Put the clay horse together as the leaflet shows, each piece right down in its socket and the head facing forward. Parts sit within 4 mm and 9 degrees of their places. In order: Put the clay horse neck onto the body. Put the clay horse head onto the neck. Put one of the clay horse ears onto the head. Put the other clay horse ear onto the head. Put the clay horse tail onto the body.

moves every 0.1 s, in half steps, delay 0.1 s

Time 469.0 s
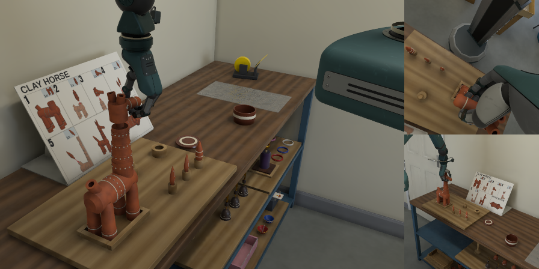C527 R466584453452579538561561450021t515527624i521562626m504564625e525456427

R501510502
R502510499
R500510500
R500510500
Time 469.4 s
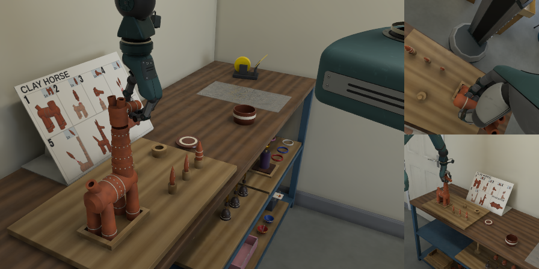C527 R466586453452579538561561450021t515527624i521562626m504564625e524458428

R501510502
R501508502
R500504500
hold
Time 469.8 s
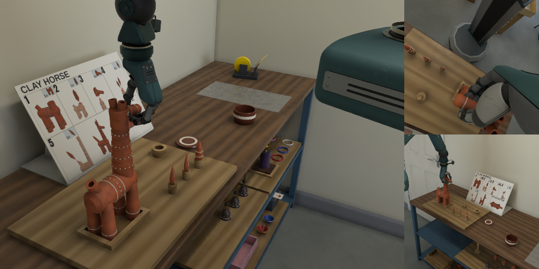C527 R466588454452579538561561450021t515527624i521562626m504563625e523459428

hold
hold
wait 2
R502500499
hold
